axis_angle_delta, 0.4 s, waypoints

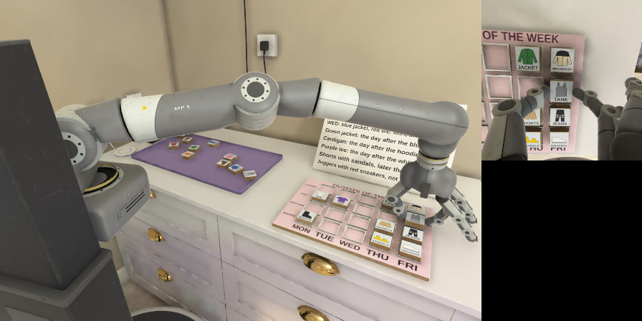R 328 -762 45, 18 -8 -98, -29 -96 2, 41, tips 0 -34 176, 30 116 164, 0 30 178, -30 116 164. Base. Camera -382 -500 533, 85 26 -45, 27 -96 -4

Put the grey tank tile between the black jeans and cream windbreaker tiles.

position: 0.0 0.0 -0.5; rotation: -0.79 -0.50 -0.36 0.1; gripper: 2.6; thumb: 0.0 0.2 -0.1; index: 0.0 0.0 0.0; middle: 0.0 -0.3 -0.1; ring: 0.0 0.0 -0.1
base: 0.0 0.0 0.0
